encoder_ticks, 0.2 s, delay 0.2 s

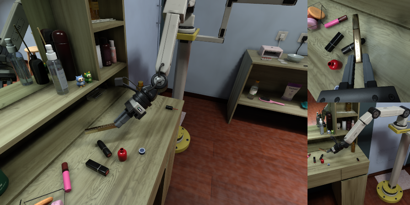R joints -4 80 59 -95 35 -41, 789 -60 77, 62 -53 -59, -74 -65 -19, 14. Camera 1127 173 425, -79 -26 -56, -34 94 3
2002,2958,2718,968,2445,1585,14

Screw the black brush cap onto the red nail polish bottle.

2028,3037,2643,997,2440,1422,0
